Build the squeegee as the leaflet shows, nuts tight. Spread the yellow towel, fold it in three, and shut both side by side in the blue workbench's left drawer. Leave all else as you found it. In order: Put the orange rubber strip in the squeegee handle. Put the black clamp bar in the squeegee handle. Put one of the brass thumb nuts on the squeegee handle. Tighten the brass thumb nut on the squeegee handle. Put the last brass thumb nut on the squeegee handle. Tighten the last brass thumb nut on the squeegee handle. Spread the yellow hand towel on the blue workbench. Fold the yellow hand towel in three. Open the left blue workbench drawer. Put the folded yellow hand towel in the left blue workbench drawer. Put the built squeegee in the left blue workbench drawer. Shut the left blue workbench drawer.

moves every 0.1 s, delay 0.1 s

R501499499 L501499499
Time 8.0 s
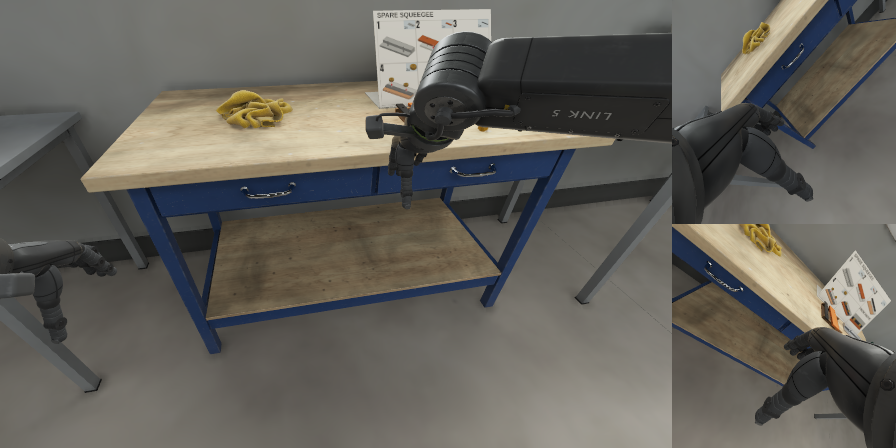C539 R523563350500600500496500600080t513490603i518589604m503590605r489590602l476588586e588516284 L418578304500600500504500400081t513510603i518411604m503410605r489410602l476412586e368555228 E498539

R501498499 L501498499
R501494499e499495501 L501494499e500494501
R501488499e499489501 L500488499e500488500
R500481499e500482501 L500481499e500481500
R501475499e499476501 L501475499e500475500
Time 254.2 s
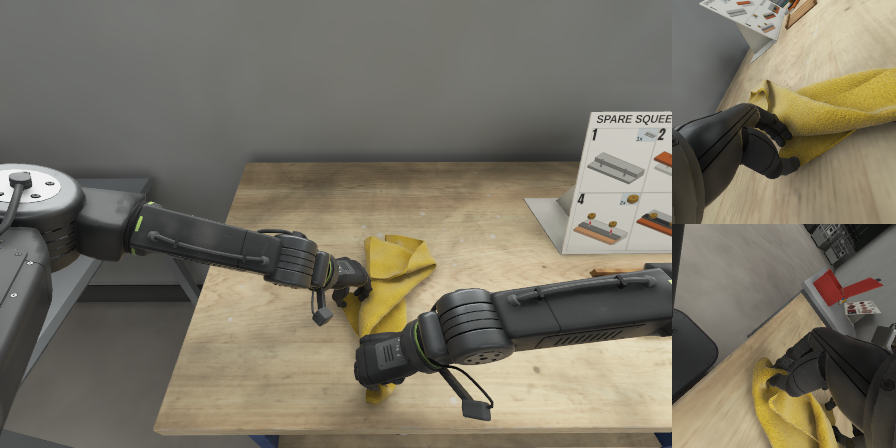C546 R512626283499599510401500490000t514528605i520540605m505539605r492536547l482535543e607562280 L505630321503600502414503449023t513478604i520442605m505444605r492466555l482467550e416555300 E500546

Lt500497500i500504500m500504500
Li500505500m500504500
Lt500496500i500505500m500505500
Li500505500m500505500
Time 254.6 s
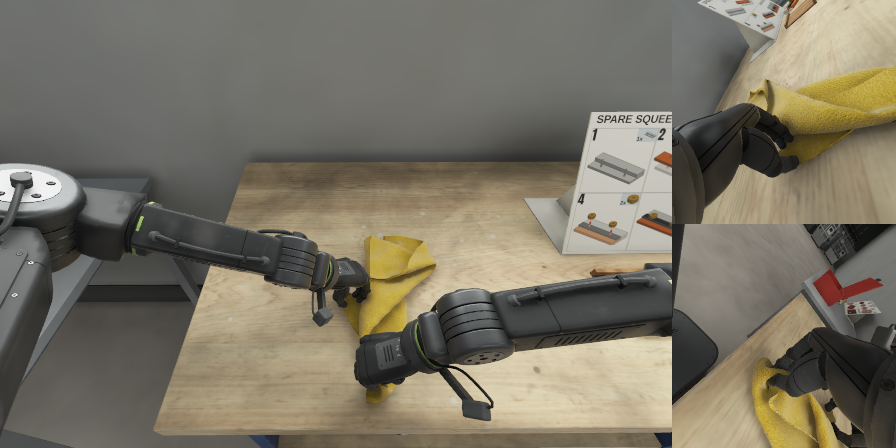C546 R512625283499599510401500490000t514528605i520540605m505539605r492536547l482535543e607562280 L505630321502600501414503449016t513476604i520447605m505448605r492466555l482467550e416555300 E500546

Lt500496500i500506500m500505500
Lt500496500i500506500m500505500
Lt500495500i500507500m500505500
Lt500495500i500507499m500505500
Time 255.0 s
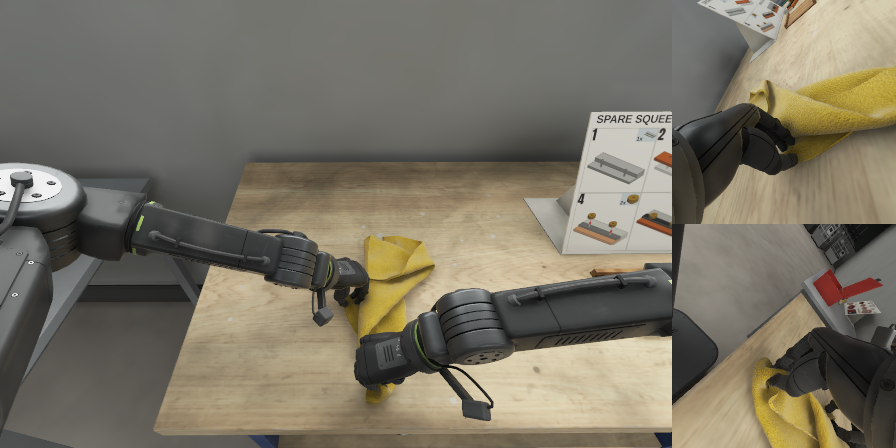C546 R512625283499599510401500490000t514528605i520540605m505539605r492536547l482535543e607562280 L505630321502600501414503449008t512473604i520452606m505453605r492466555l482467550e416555300 E500546

Lt500494500i500508498m500506500
Lt500493500i500507498m500506500
Lt501497499i499504498m500505499
Lt502484494i497508497m499508495r500500499l500500499
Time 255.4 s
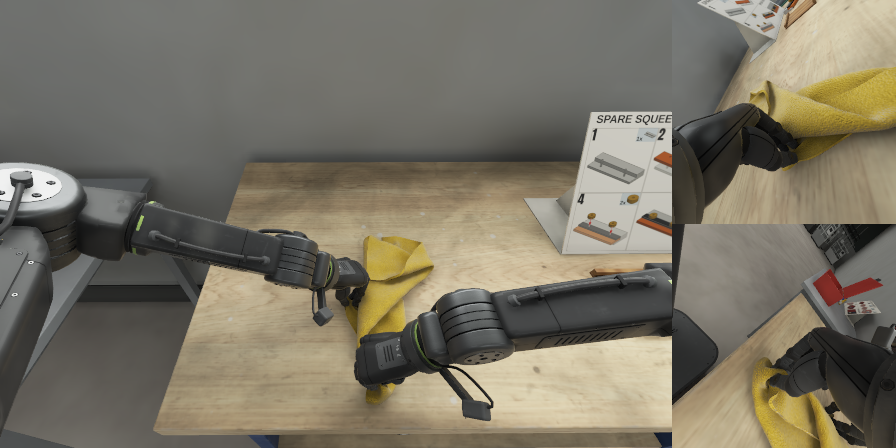C546 R512625283499599510401500490000t514528605i520540605m505539605r492536547l482535543e607562280 L505630321502600501414503449002t512472606i521458606m506456607r492466555l482467550e416555300 E500546

Lt503471487i494513494m498515491r500500498l500500498
Lt505462481i493516492m497518489l501500498
Lr500500497l501500498
Ll501500498
Lr500500498
Lr500500498l500500498
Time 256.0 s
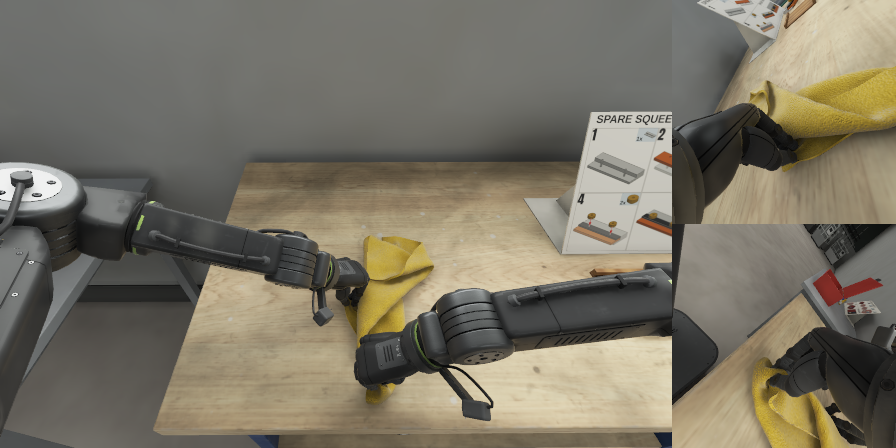C546 R512625283499599510401500490000t514528605i520540605m505539605r492536547l482535543e607562280 L505630321502600501414502449000t512471605i521460605m506457606r492467552l483467547e416555300 E500546

Lr500500498l500500498
Lr500500498
Lr500500498l500500498
Lr500499498l500499498
hold
hold
Lr499499499l500499499
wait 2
L499495499r500499499e502493501
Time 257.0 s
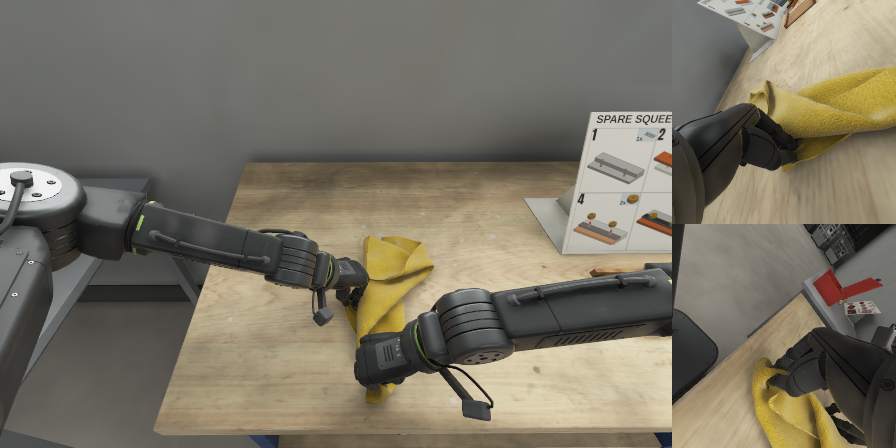C546 R512625283499599510401500490000t514528605i520540605m505539605r492536547l482535543e607562280 L505630321502600501414502449000t512471605i521460605m506457606r491465547l482465543e416555300 E500546

L499487499e500488501
L499479499r500499500e498481499
L499475499e499481499
L499481498m497519488e499485499
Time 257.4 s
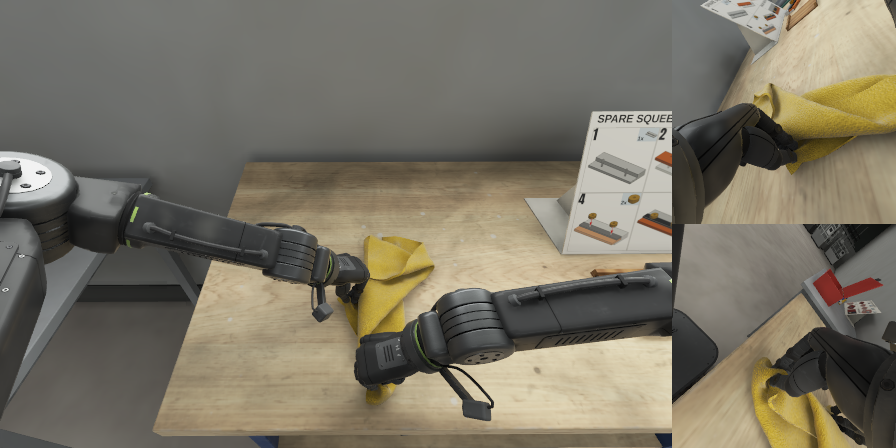C546 R512625283499600510401500490000t514528605i520540605m505539605r492536547l482535543e607562280 L504627321502600501414502449000t512471605i521460605m506457607r492464547l482465542e416551299 E500546

Le501490500
hold
hold
hold
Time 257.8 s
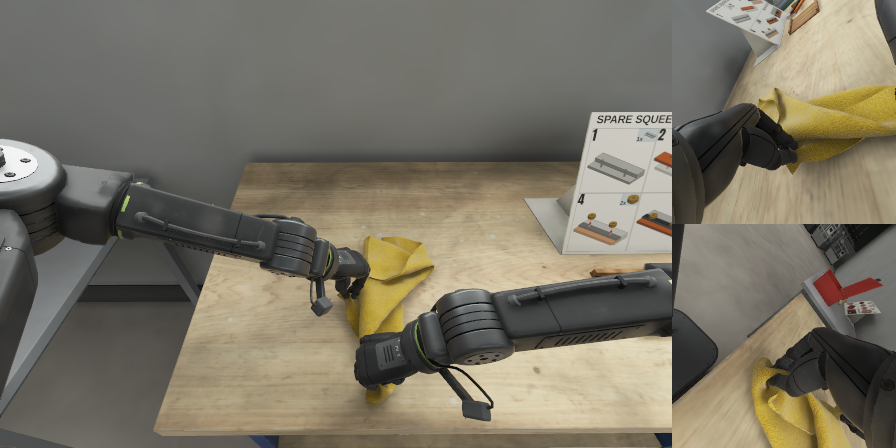C546 R512626283499599510401500490000t514528605i520540605m505539605r492536547l482535543e607562280 L504622321502600501414502449000t512471605i521460605m506457607r491464547l482465542e416548299 E500546

L500499499
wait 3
R499487503 L500487499
R500474508 L499474499
R501459513500501500500 L497460498
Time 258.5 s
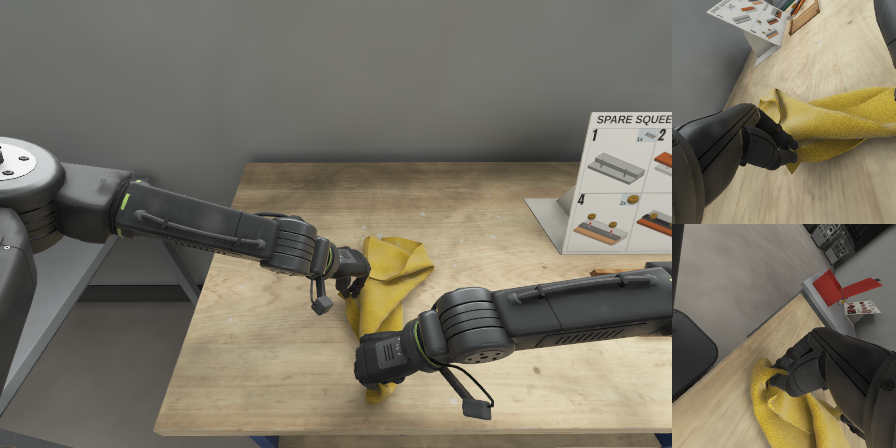C546 R512624283499600510401500490000t514528605i520540605m505539605r492536547l482535543e607562280 L505621321502600501414502449000t512471605i521460605m506457607r491464547l482465542e416547299 E500546

R504452515499503501500t503534483 L492452495500499499500
R509445519495510503500 L482447491497498497500
R515442522491519505500 L472444487495496494500e463466472
R521440524488525507500 L463444484493495492500
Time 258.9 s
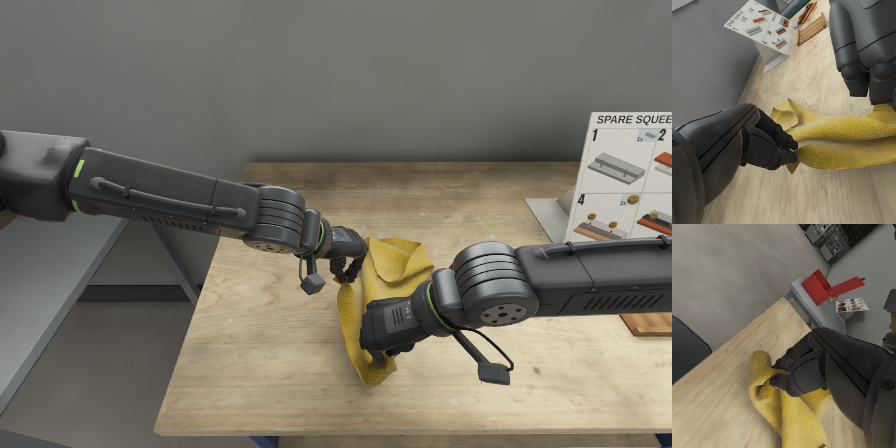C546 R514608289498600507400498496000t514528605i520540605m505539605r492536547l482535543e609553278 L501605319504600500415503448000t512471605i521460605m506457607r491464547l482465542e411537296 E500546

R524439524486528508500 L458444481492495491500
R526439524486529509500 L456444480492495491500
R525439522486529509500e515486469 L456444479492494491500
R524439518486529509500e513487471 L458443478492494491500
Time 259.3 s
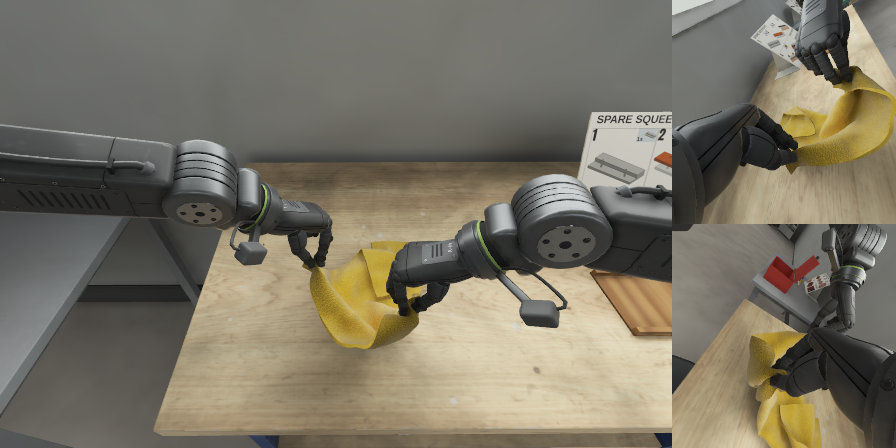C546 R522588297489599494404491528000t514528605i520540605m505539605r492536547l482535543e617547267 L488587314514599493419507442000t512471605i521460605m506457607r491464547l482465542e395529283 E500546

R521439512486529508500e510486475 L461443476491494491500
R518438505487527508500e508488478 L465441473491494491500
R515436497488524508500i494484491e506487480 L469439470492492492500
R510434488491521508500 L473436466493490492500
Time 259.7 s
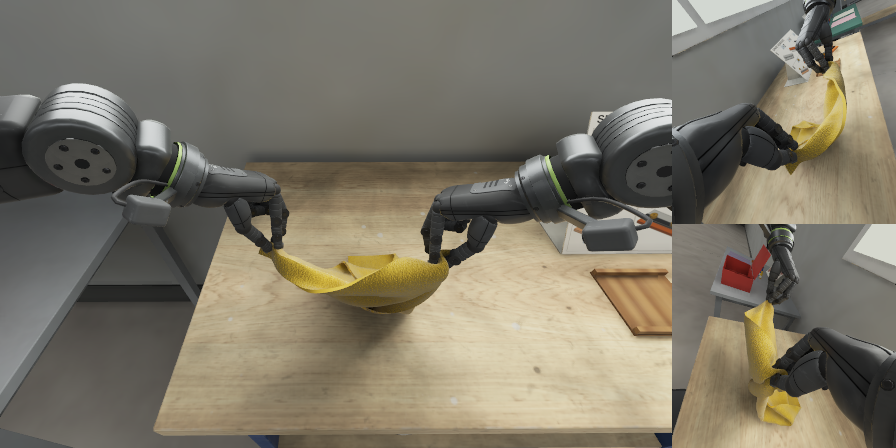C546 R528568301477596485419489558000t513528605i520540605m505540605r492536547l482535543e621542258 L476568306525596486424510435000t512471605i521460605m506457607r491464547l482465542e382530266 E500546

R507432479492518507500 L478434462493488493500
R503431470494515507500 L482433459493487493500
R500431463494514507500 L486432457494486493500e493492469
R497432459494513507500 L489432456494486493500e496489473
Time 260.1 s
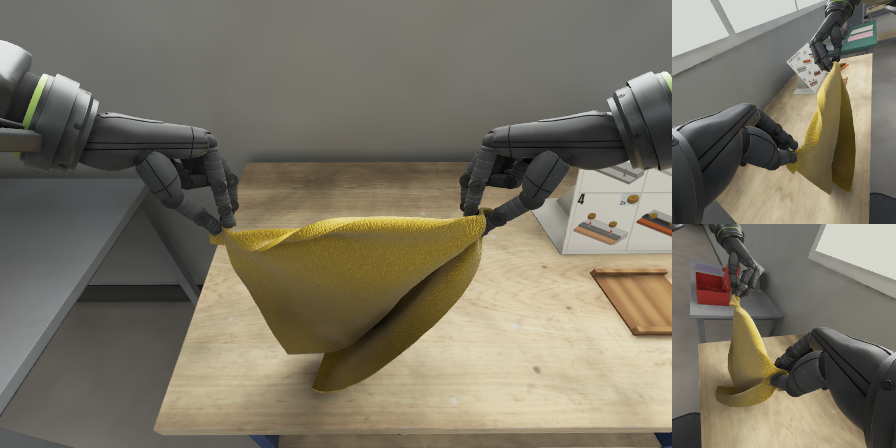C546 R530546294466592483434489574000t513529605i520541605m505540605r492536547l482535543e622538253 L470546294535592484435511425000t512471605i521460605m506457607r491464547l482465542e375531253 E500546

R496435458494513506500 L491434457494487494500e499485477
R496442461495511506500 L492441461494489494500
R497452468496509505500 L494451468495491495500
R498469479497506503500 L496468478
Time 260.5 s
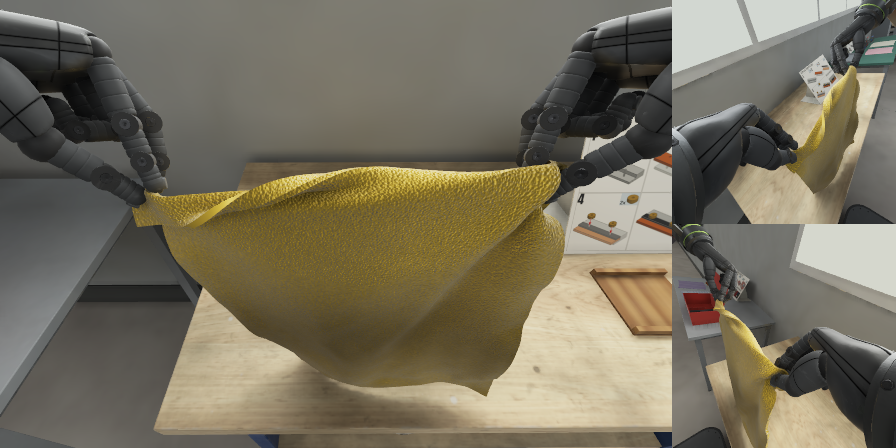C546 R529527283458589483445489583000t513529605i521541605m505540605r492536547l482535543e621531250 L467528283543589485446511416000t511471605i521460605m506457607r491464547l482465542e374527245 E500546

L498483489498497498500
L499494495
hold
hold
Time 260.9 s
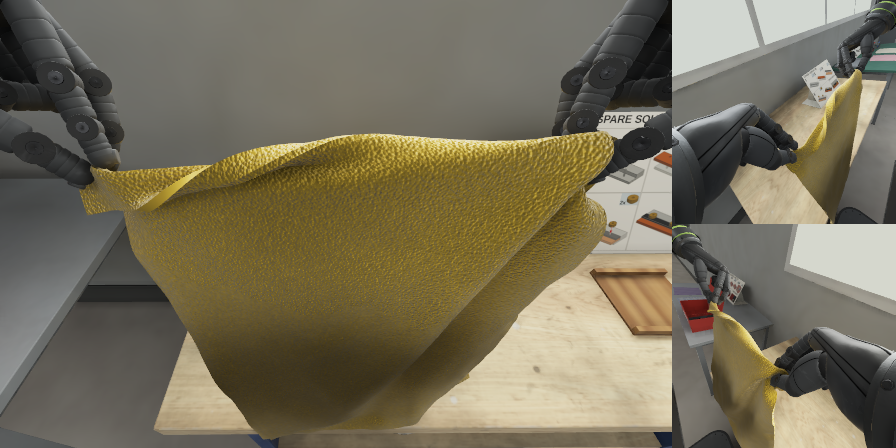C546 R528519278455588483449490586000t513529605i521541605m505540605r492536547l482535543e620527250 L466520277546587484451510413000t511471605i521460605m506457607r491464547l482465542e374525243 E500546

R500499498
hold
hold
R499499498 L500499499
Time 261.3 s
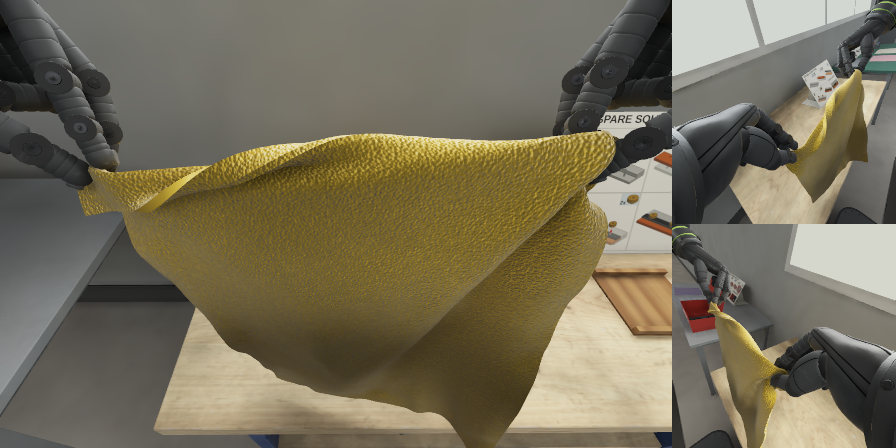C546 R528519278455588483449490586000t513529605i521541605m505540605r492536547l482535543e620527250 L466520277546587484451510413000t511471605i521460605m506457607r491464547l482465542e374525243 E500546

hold
hold
hold
hold
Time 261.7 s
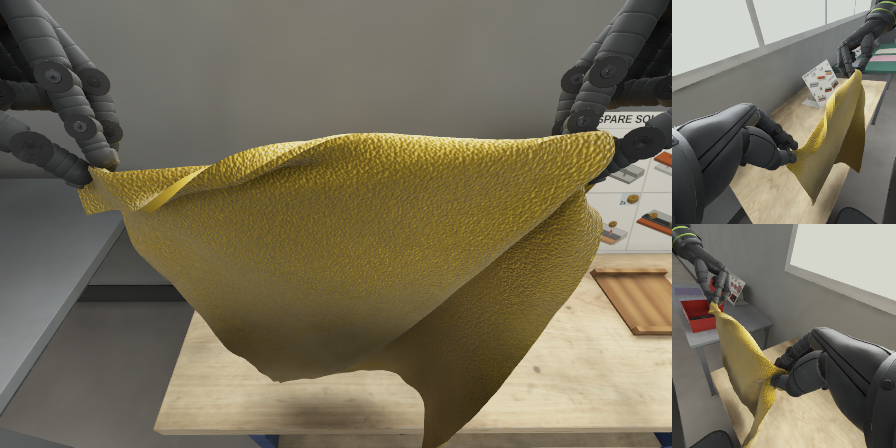C546 R528519278455588483449490586000t513529605i521541605m505540605r492536547l482535543e620527250 L466519277546587484451510413000t511471605i521460605m506457607r491464547l482465542e374525243 E500546

hold
hold
hold
hold
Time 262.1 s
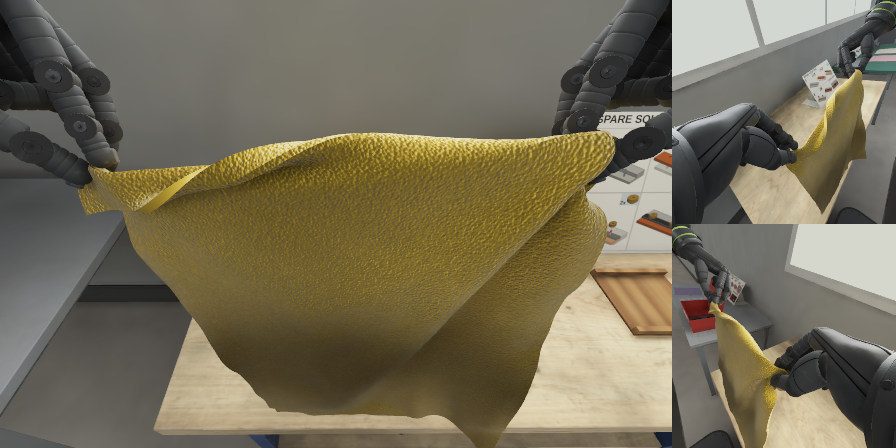C546 R528519278455588483449490586000t513529605i521541605m505540605r492536547l482535543e620527250 L466519277546587484451510413000t511471605i521460605m506457607r491464547l482465542e374525243 E500546

hold
hold
hold
hold
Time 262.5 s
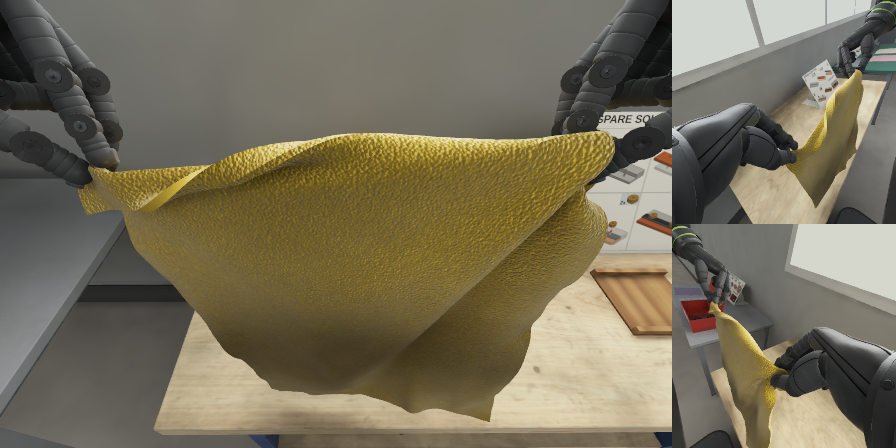C546 R528519278455588483449490586000t513529605i521541605m505540605r492536547l482535543e620527250 L466519277546587484451510413000t511471605i521460605m506457607r491464547l482465542e374525243 E500546

hold
hold
hold
hold
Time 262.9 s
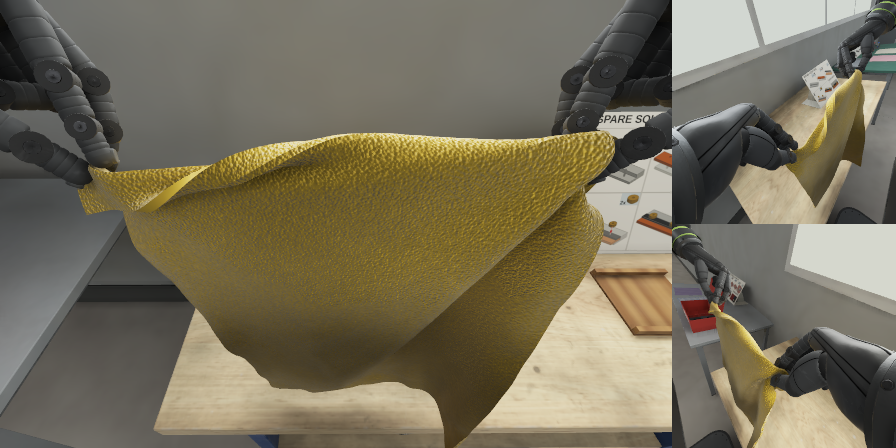C546 R528519278455587483449490586000t513529605i521541605m505540605r492536547l482535543e620527250 L466519277546587484451510413000t511471605i521460605m506457607r491464547l482465542e374525243 E500546

hold
hold
hold
hold
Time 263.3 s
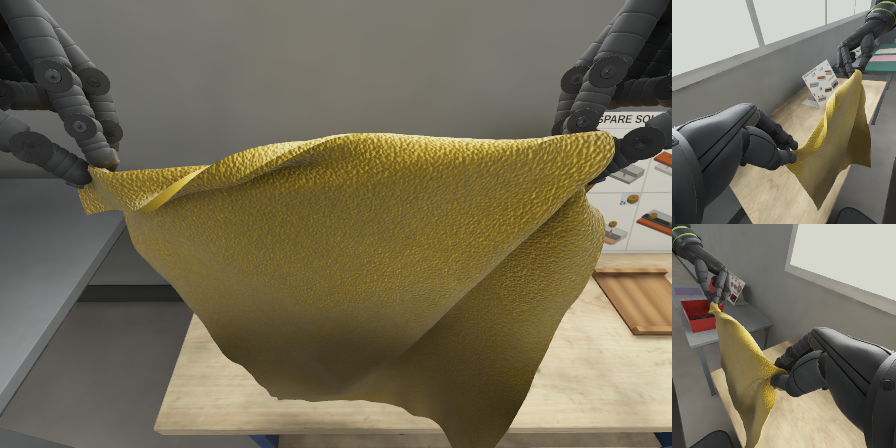C546 R528519278455588483449490586000t513529605i521541605m505540605r492536547l482535543e620527250 L466519277546587484451510413000t511471605i521460605m506457607r491464547l482465542e374525243 E500546

hold
hold
R500511505501502499500 L501511505501498502500
R500523512501505498500 L501523513502495503500
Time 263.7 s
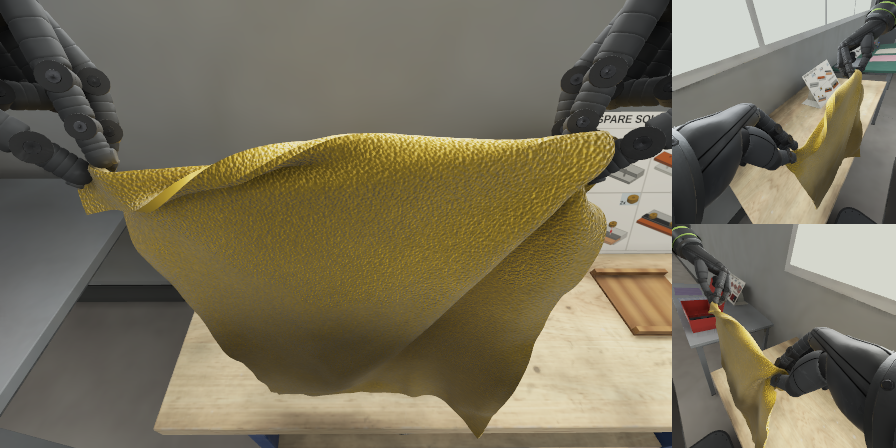C546 R528519278455588483449490586000t513529605i521541605m505540605r492536547l482535543e620527250 L466519277546587484451510413000t511471605i521460605m506457607r491464547l482465542e374525243 E500546

R500534523502507496500e503507498 L501534524502493505500
R500539533503509494500 L500539533503492506500
R499540545505509491500 L500540544505491508500
R499540554506509490500 L500540553506490510500
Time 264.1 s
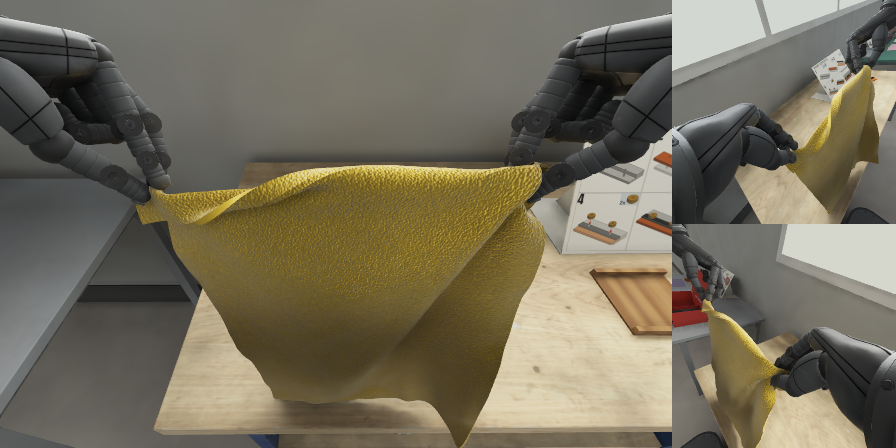C546 R528530287458590489456490589000t513529604i521541605m505540605r492536547l482535543e621529250 L467530286542590490457510410000t511471605i521460605m506457607r491464547l482465542e374526244 E500546

R498539560507509489500 L501538560507490511500e512488524
R499538563507510489500 L501538563507490512500e515486528
R499538563507510488500 L501538563507491512500e517486530
R499539562507510488500 L501539562507491512500e519488533
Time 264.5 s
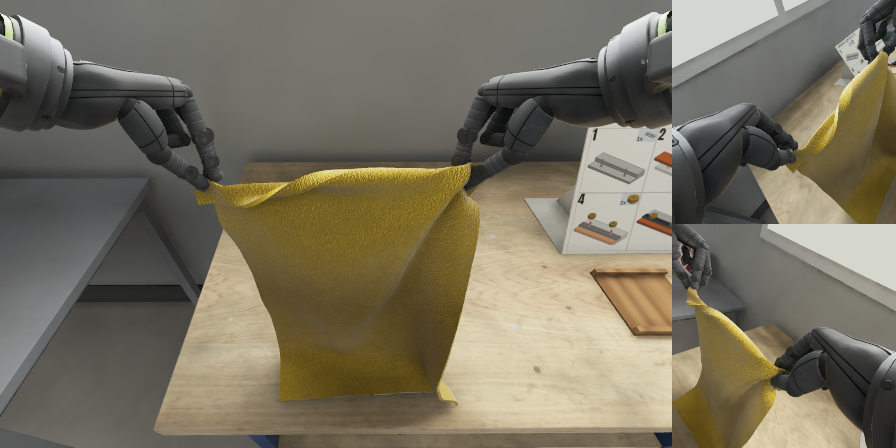C546 R528543306468595498463490592000t513529604i520540605m505541606r492536547l482535543e618529258 L466543306532595499466511407000t511471605i521460605m506457607r491464547l482465542e377524251 E500546

R498541561507510488500 L500540561507490512500e522490536
R498543560507510489500 L500543560507490511500e524493537
R498546558507509490500 L501545558507491510500
R499548555506508491500 L501547555506492509500
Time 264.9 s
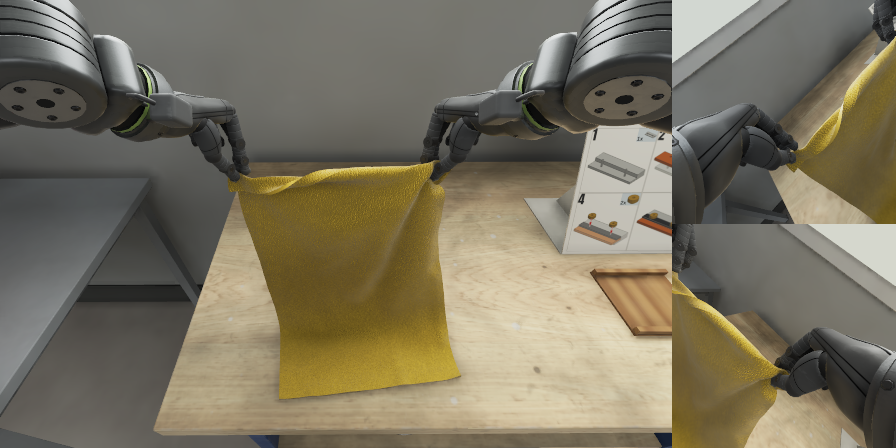C546 R527555324479598506471488595000t513529604i521540605m505541606r492536547l482535543e612528269 L466555324520598507473512405000t510471605i521460605m506456607r491464547l482465542e384520263 E500546

R499549552505507493500e479509531 L501548552504493507500
R499550549503506495500 L500550549503494505500
R499551547502506496500 L500551547502494504500
R500553545502506496500 L500553545502494503500e524519534
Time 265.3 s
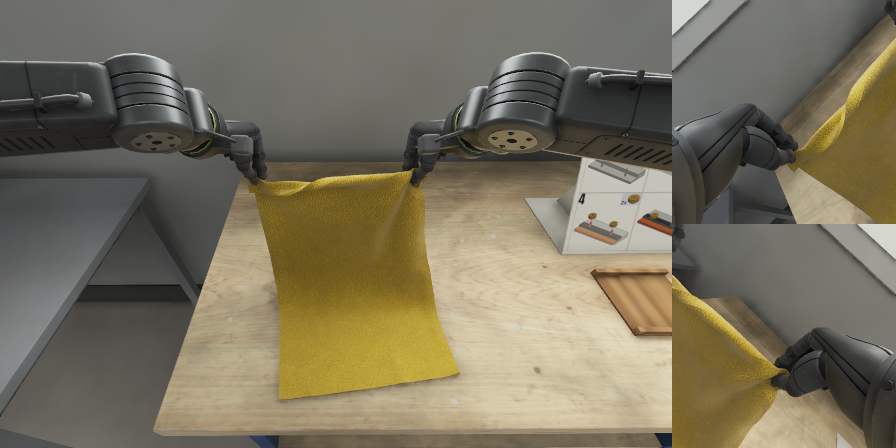C546 R527573344489599512478486597000t512529604i521541605m506541606r492536547l482535543e605531279 L466573344510599512480514403000t510470605i521460605m506456607r491464547l482465542e391522274 E500546

R500555543502506496500 L500554543502494503500e525521533
R500556542502505496500 L500555542502495503500e526524532
R499556541502505497500 L500556541502495503500e527528531
R499555541502505497500 L500555541502495503500e529531530
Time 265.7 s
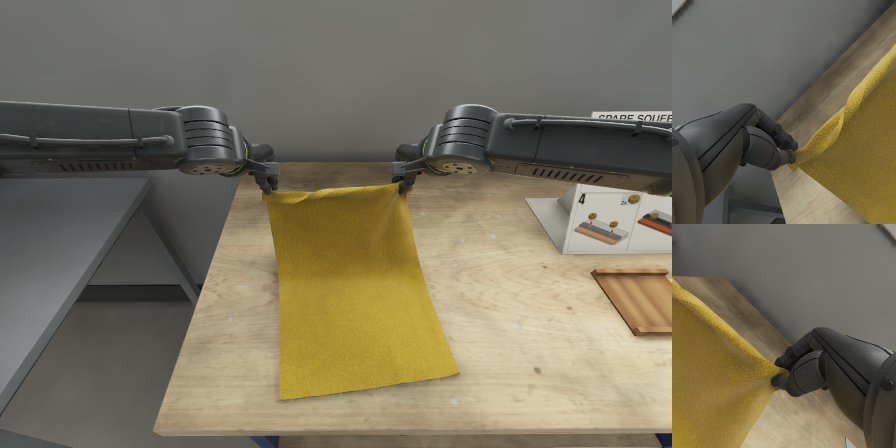C546 R527591359494599513483486598000t512529604i521541605m506541606r492536547l482535543e598537287 L466591358506599513485514402000t510470605i521461605m506456607r491464547l482465542e399528285 E500546

R499552540502505497500 L500553540502495503500e530533528
R500548538502505497500 L500548539502495503500e531532525
R500541535 L500541535e529529521
R500534532501503499500 L500534532501497501500
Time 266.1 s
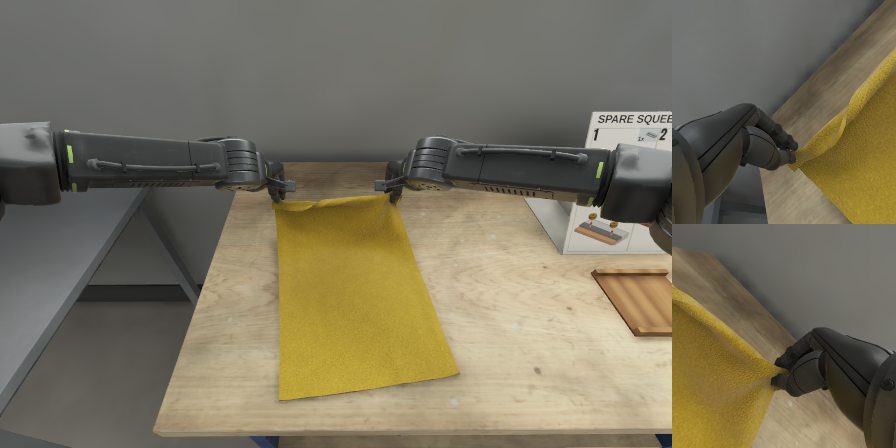C546 R527608372498599514488486598000t512529605i521541605m506541606r492536547l482535543e589546295 L466608371502599514490514402000t510470605i521461605m506456607r491464547l482465542e408538294 E500546

R500529530 L500529530
R500527528501502500500 L499526529501498500500
R500526522500502500500 L499525523500499500500
R500526515499501500500 L499525516499499500500
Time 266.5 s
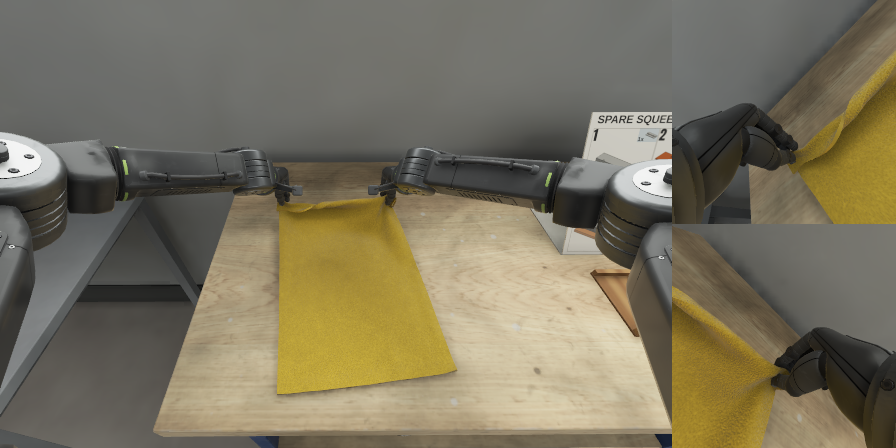C546 R527618382498599514490486599000t512529605i521540605m506541606r492536547l482535543e581553299 L465618382501599514492514401000t510470605i521461605m506456607r491464547l482465542e417546299 E500546

R500525507497501499500 L500525507498499500500
R500523501497500499500 L500523501497499500500
R499516498 L500516498
R500509497499500500500 L500508497499500501500
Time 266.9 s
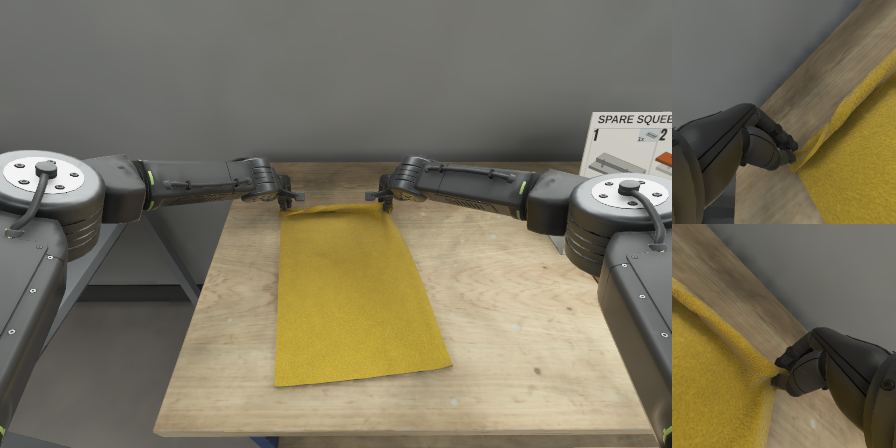C546 R527626385499599511490489599000t512529605i521540605m506541606r492536547l482535543e575558301 L465626384501599511493511401000t510470605i521461605m506456607r491464547l482465542e421552301 E500546

hold
hold
R500499499
hold
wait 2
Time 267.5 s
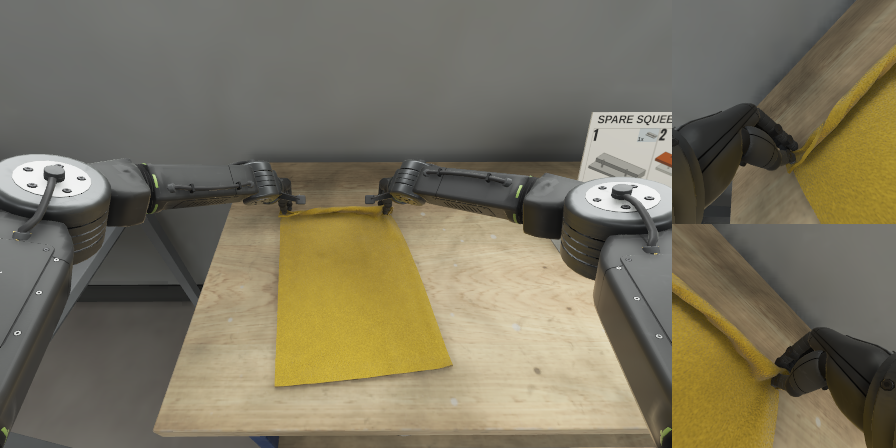C546 R527628384499600510490490599000t512529605i521540605m506541606r492536547l482535543e575560301 L465628384500599510493510401000t510471605i521461605m506456607r491464547l482465542e422554301 E500546

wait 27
R500498498t504531484i494485492m498485490 L500498499t507466483i494513493m497518488
R500496498t502518493i498497498m499497496r500500501l501499502 L500497499t505480492i498502498m499506494r500500501l501501502
R500494497t501498499i501512501m500513499r500499504l500499503 L500495497t503502498i500487501m499489498r500502506l501502505e502496501
R500494495t501487500i501518501m500521500r500498505l501498506e500495501 L500494495t503513499i500479500m499482498r500502507l501502507
R500495492t500484500i499520499m500520499l500499504 L500494491t503517500m498483498
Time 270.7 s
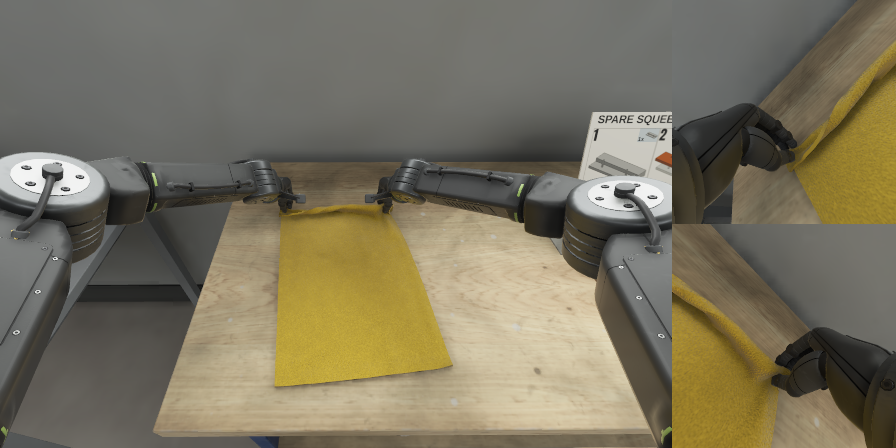C546 R527627384499599510490490599005t512530604i521547606m505547605r492536549l482534545e575559301 L465627384500599510493510401004t511469604i521454605m506451606r492466550l482467546e422553301 E500546

R500496488i499515499m500513500r500500502 L500496488t501515501i499485500m499488500r500500504l500500503
R500499487t500495500i499507499m500504500r500500502l500500502 L500500487t500506500i499494500m500496500r500500502
R500503488i500501500 L500503488
R500506493r500500502 L500506493
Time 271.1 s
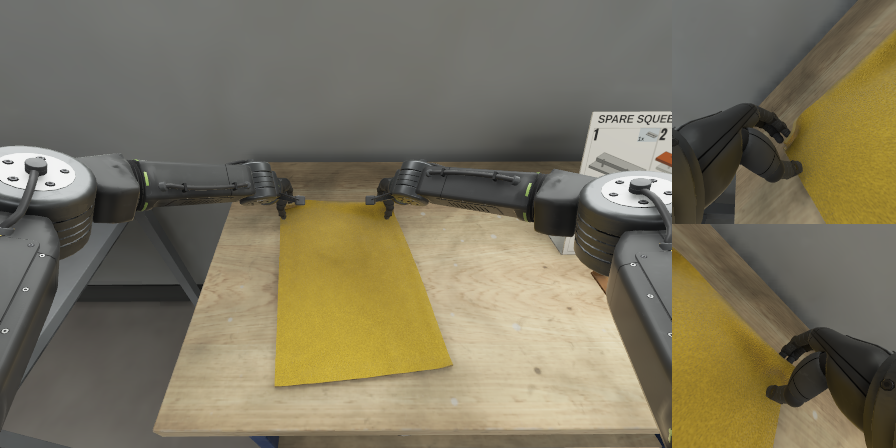C546 R527626381499599510490490599036t512515604i520564605m505563605r492535553l482533549e577557301 L465626381500599511493511401035t513485604i520437605m505437605r492466555l482467550e420551301 E500546

R500506501l500500501 L500506501
R500504513r500500501 L500505513
R500503524r500499501 L500503524
R500501532 L500501532
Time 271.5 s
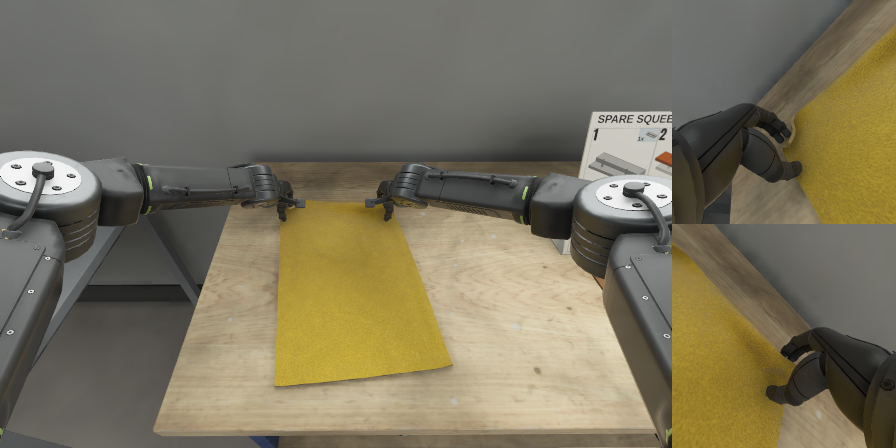C546 R527628383499600510490490599034t513516604i520563605m505563605r492535555l482533550e577559301 L465628382500599510492510401035t513485604i520437605m505437605r492466556l482467550e421552301 E500546

R500500536 L500499536
R500498536 L500497536
R500496533 L500495533
R499486527 L500487527
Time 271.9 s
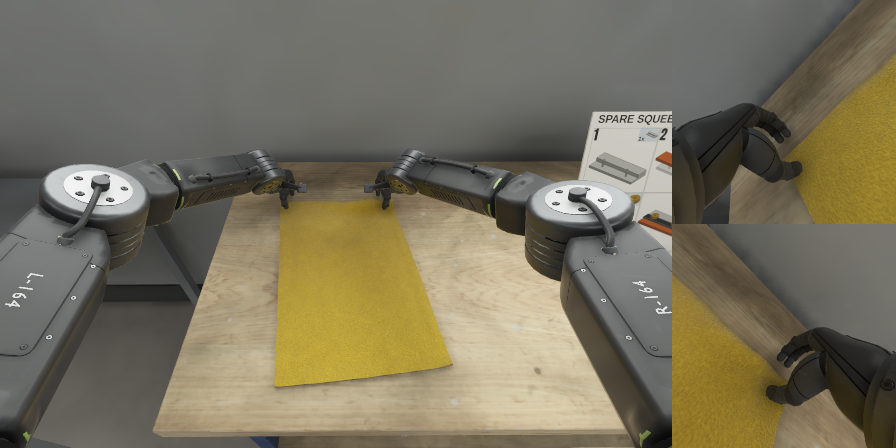C546 R527629393499600509490491599034t513515604i520563605m505563605r492534555l482533550e566563303 L465628393500600510492510401035t513485604i520437605m505437605r492466556l482467550e430558303 E500546

R500476521t500501500 L499477520
R500466512 L499467512
R500463504 L500462504
R500470499 L500470499
